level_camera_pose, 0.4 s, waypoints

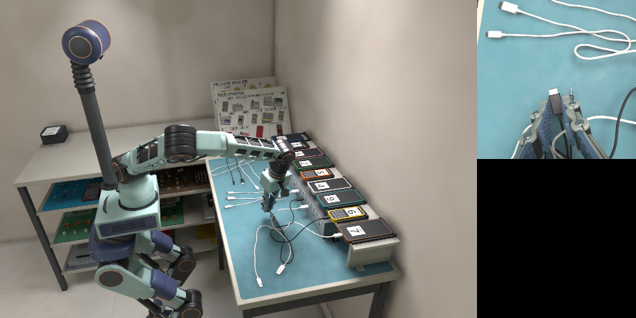R 83 799 1042, -15 96 24, 84 0 55, 16. Base. Camera 871, -2 49 87, 100 4 0
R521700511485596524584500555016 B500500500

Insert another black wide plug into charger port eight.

R530695508500596529600500502000
